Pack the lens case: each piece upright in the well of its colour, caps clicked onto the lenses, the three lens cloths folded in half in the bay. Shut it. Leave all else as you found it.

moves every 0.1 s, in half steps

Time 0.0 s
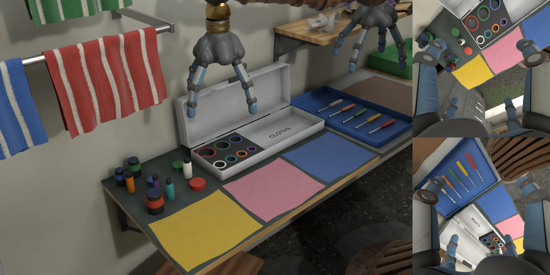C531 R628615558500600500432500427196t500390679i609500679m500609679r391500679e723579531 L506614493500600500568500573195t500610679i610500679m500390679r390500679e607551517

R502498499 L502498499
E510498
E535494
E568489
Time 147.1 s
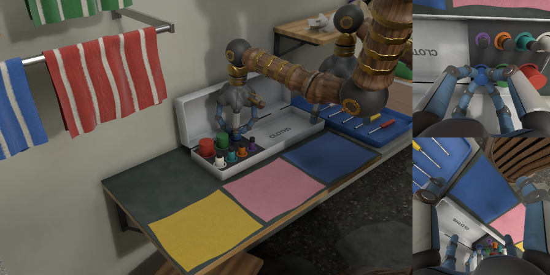C531 R600648534500600500420500440196t500390679i609500679m500609679r391500679e689611491 L520671547497600506490506401027t500522678i523499678m500476679r476500678e591604464

L500504500
L500508500
hold
hold
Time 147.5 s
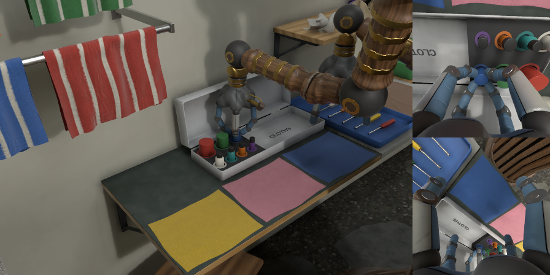C531 R600648534500600500420500440196t500390679i609500679m500609679r391500679e689611491 L520672547497600506490506401027t500522678i523499678m500476679r476500678e591603465

hold
Lt500489495i486501493m500516492r515499493
Lt500501500i499500500m500501500r501500500
Li501500500m500499500r499500500
Lt500501500i501500500m500499500r499500500
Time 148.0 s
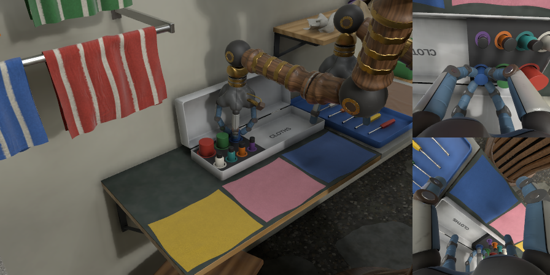C531 R600648534500600500420500440196t500390679i609500679m500609679r391500679e689611491 L520672547497600506490506401030t500524679i524499679m500475680r475500679e591603465

Lt500501499i502500499m500499499r499500499
Lt500502499i502500499m500498499r498500499
Lt500504499i504500499m500496499r496500499
Lt500503500i503500500m500497500r497500500
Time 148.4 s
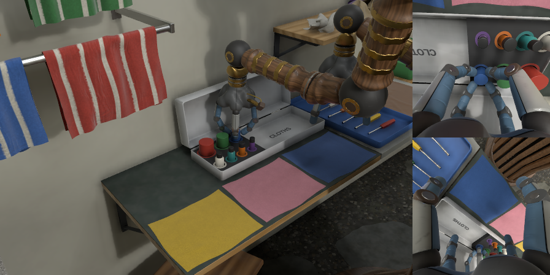C531 R600648534500600500420500440196t500390679i609500679m500609679r391500679e689611491 L520672547497600506490506401034t500526678i526499678m500472679r473500678e591603465

Li501500500r499500500
Li501500500
Li501500501
Lt500501501i501501501
Lr500500501
Lt500501500
hold
R503500500500502500500t500505500i495500500m500495500r505500500 L500494497t500505500i505500500m500495500r495500500
R504500502500508500500t500511500i489500500m500489500r511500500 L502482496
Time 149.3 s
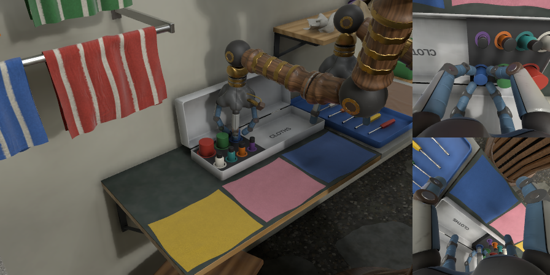C531 R600648534500600500420500440196t500392679i608500679m500608679r392500679e689611491 L520672547497600506490506401042t500531679i530500679m500469679r470500679e591603465

R507498502500512500500t500511500i489500500m500489500r511500500 L503474497
R507498502500512500500t500509500i489500500m500489500r511500500 L503472497
R507500502500512500500t500506500i489500500m500489500r511500500 L503472497
R508500503501514501500t500505500i489500500m500489500r511500500 L503472497
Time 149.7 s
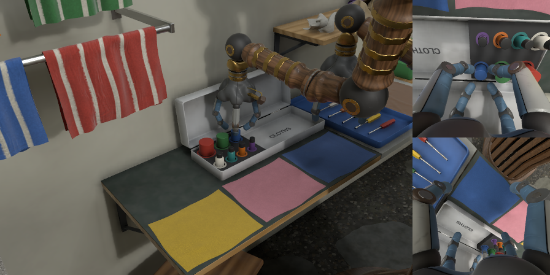C531 R601648535500600500415500447172t500404679i595500679m500595679r405500679e689611491 L520667547497600506490506401049t500534679i534500679m500465679r466500679e591604464

R510500505501516501500t500505500i489500500m500489500r511500500 L507478493
R514504506500522500500t500507500i489500500m500489500r511500500 L515486486500502500500
R517506509500526500500t500508500i489500500m500489500r511500500 L519490482
R519506509500526500500t500509500i489500500m500489500r511500500 L522492482499502499500
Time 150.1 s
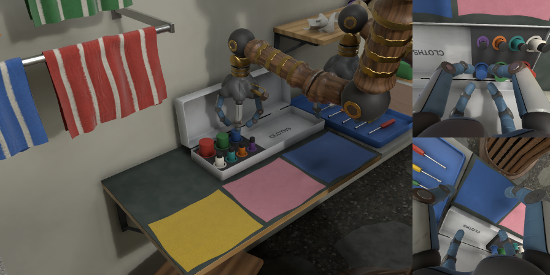C531 R604649536500600500407500462148t500413679i580500679m500580679r420500679e691611489 L523663545497600506489506401049t500535679i534500679m500465679r466500679e592605461

R519506509500526500500t500509500i489500500m500489500r511500500 L520494484497502500500
R519508509501528499500t500509500i489500500m500489500r511500500 L520494484
R517508509501528499500t500509500i488500500m500488500r512500500 L522492482500502500500e505506482
R518506508500526500500t500509500i488500500m500488500r512500500 L520492481e504504480
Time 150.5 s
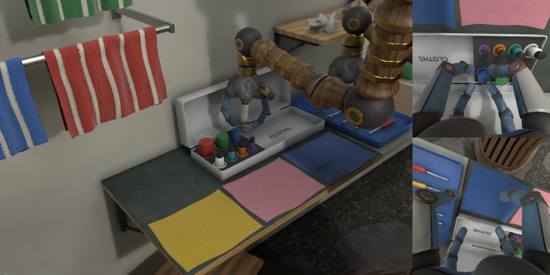C531 R608651539500600500402500483123t500424679i567500679m500567679r433500679e693611487 L527661541497600505487505401049t500535679i534500679m500465679r466500679e592607455

R519506509500526500500t500509500i488500500m500488500r512500500 L520492484499502499500e498504480
R519506509500526500500t500511500i487500500m500487500r513500500 L520494481e495506480
R518508508500526500500t500512500i487500500m500487500r513500500 L522494482499502499500
R518508508500528500500t500512500i487500500m500487500r513500500 L522494482
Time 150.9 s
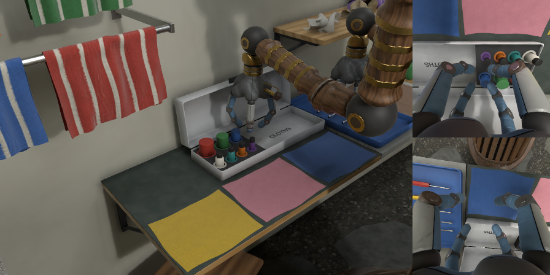C531 R612652541500600500400500503095t500437679i552500679m500552679r448500679e695610485 L532660537497600505486504401049t500535679i534500679m500465679r466500679e591608449

R515508508500522500500t500513500i487500500m500487500r513500500 L525494482
R508508503500512500500t500513499i487500499m500487499r513500499 L530500480
R506510500t500513499i494500499m500494499r506500499 L536504477499502499500
R504512499t500513500i494500500m500494500r506500500 L538506476
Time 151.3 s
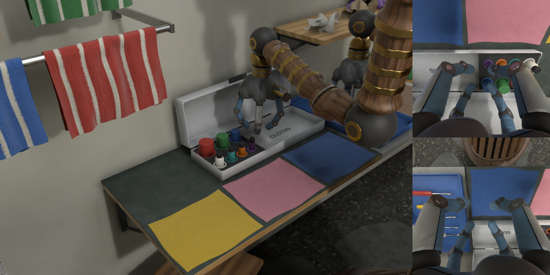C531 R614654542500600499401500514065t500453679i538500679m500538679r462500679e696610484 L538660533497600504486503401049t500535679i534500679m500465679r466500679e588610440

R503512497t500512500i497500500m500497500r503500500 L538504476499500499500
R503512497t500501499i494500498m500494498r506500498 L538504476497500497500
R504512499t500508496i484500493m500484493r516500493 L539504477497500497500
R504512499t500502499i498500499m500498499r502500499 L538506476
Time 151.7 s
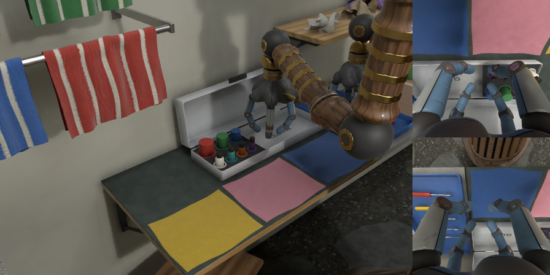C531 R615657542500600499401500514049t500462677i530500677m500530677r470500677e697610483 L547661529497600503486502401050t500535679i534500679m500465679r466500679e582611430

R504512499t500509498i492500497m500492497r508500497 L540506476
R503512497t500513496i487500494m500487494r513500494 L539504477497500497500
R501510499t500514494i482500491m500482491r518500491 L538504476
R503510500t500494503i509500504m500509504r491500504 L539504477
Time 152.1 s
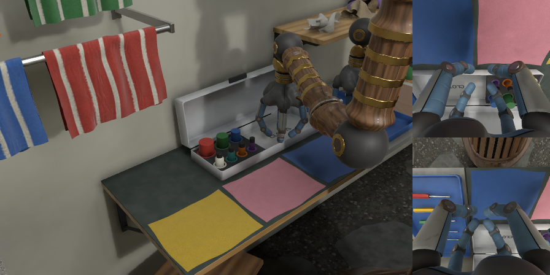C531 R615660542500600499401500514020t500477673i516500670m500516670r484500670e698610482 L555662524498600501486501401050t500535679i534500679m500465679r466500679e576611422

R504512499t500488506i518500508m500518508r482500508 L538506476e473496471
R503512497 L539506477499500496500e475496477
R503512497 L539504477
R504512499 L538506479499500499500
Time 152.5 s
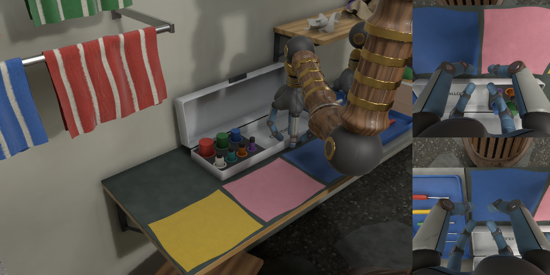C531 R616663542500600499401500514048t500466679i533500678m500533678r467500678e698609482 L564664519499600501486501401050t500535679i534500679m500465679r466500679e570610416

R504514499 L536508483
R501516499 L531512490
R501518499 L528518495
R501518499 L527520497
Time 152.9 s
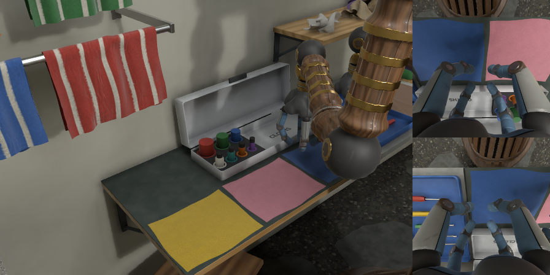C531 R616667542500600499401500514049t500465679i534500678m500534678r466500678e699609481 L571667516499600500486500401050t500535679i534500679m500465679r466500679e569609413

R501518499 L527518497
R501518499 L528518495
R503518497 L528518495
R501518499 L527518497
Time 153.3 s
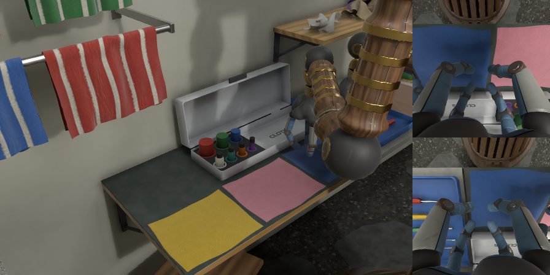C531 R616671542500600499401500514049t500465679i534500678m500534678r466500678e699609481 L576671516499600500486500401050t500535679i534500679m500465679r466500679e569609413

R501514499 L521512496
L510504499
hold
L501500499
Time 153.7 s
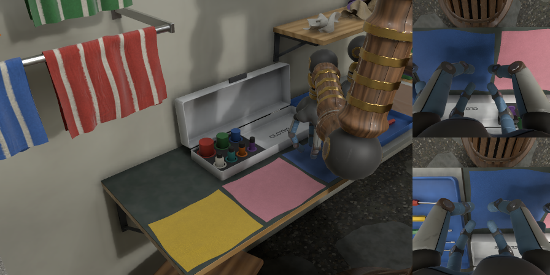C531 R616673542500600499401500514049t500465679i534500678m500534678r466500678e699609481 L580673516500600500486500401050t500535679i534500679m500465679r466500679e569609413

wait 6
R500498497
hold
R501498499
hold
hold
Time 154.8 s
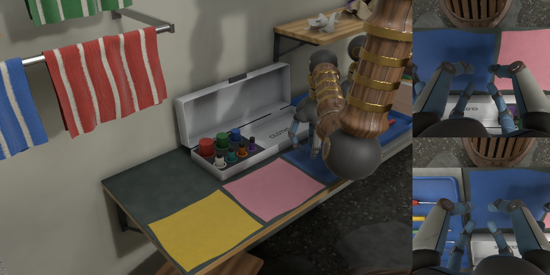C531 R616673542500600499401500514049t500465679i534500678m500534678r466500678e699609481 L579673516500600500486500401050t500535679i534500679m500465679r466500679e569609412

R500514497 L501512499
R500528497503500500500 L503526497
R500532497 L503532497499500499500
R499532496 L500532497
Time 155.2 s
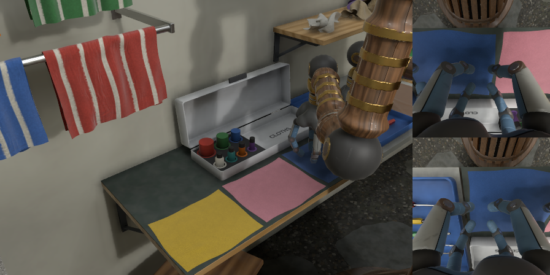C531 R616678542500600500401500514049t500465679i534500678m500534678r466500678e700609480 L580678516500600500486500401050t500535679i534500679m500465679r466500679e569609412

R500528497 L501528499e492498500
R501522499 L503522497e492498500
R501516499 L501516499
R501514499 L499512499
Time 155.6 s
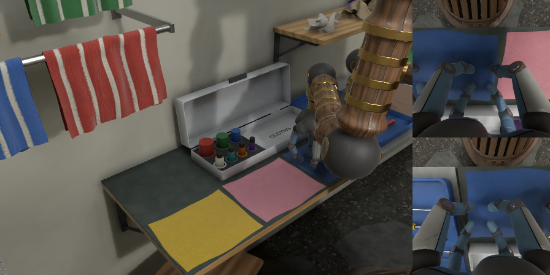C531 R616683542500600501401500514049t500465679i534500678m500534678r466500678e700609480 L580683515500600499486499401050t500535679i534500679m500465679r466500679e568609413

R501508499 L501506499
hold
L501500499
hold
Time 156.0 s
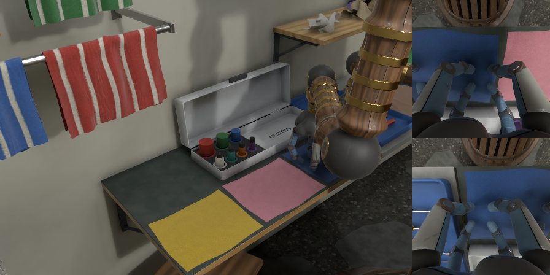C531 R616685542500600501401500514049t500465679i534500678m500534678r466500678e700609480 L580684515500600500486500401050t500535679i534500679m500465679r466500679e568609413

hold
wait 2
R501502499 L501500499
R500504497 L501502499
R500504497 L501502499
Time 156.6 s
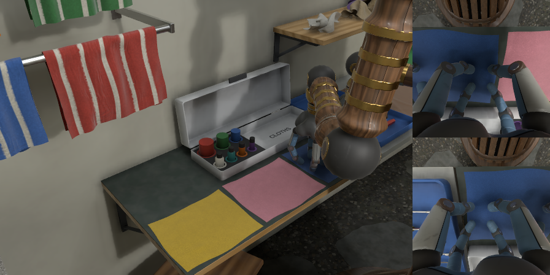C531 R616685541500600501401500514049t500465679i534500678m500534678r466500678e700609480 L580685515500600500486500401050t500535679i534500679m500465679r466500679e568609413

R500504500
R500506500 L501502499
R501506499
Ri501500501 L501502499
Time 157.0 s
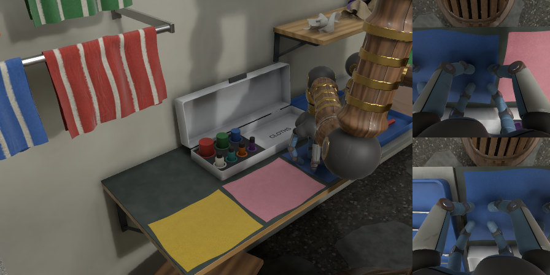C531 R616686541500600500401500514049t500465679i534500678m500534678r466500678e700609480 L580685515500600500486500401049t500534679i534500679m500465679r466500679e568609413

Rm500501501r499500501
R501504499 L500502500
hold
Rm500502501r498500501
Ri502500501 Lr499499500
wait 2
Rt500505500i496500501m500496501r504500501 Lt500494500i495500500m500505500r504500500
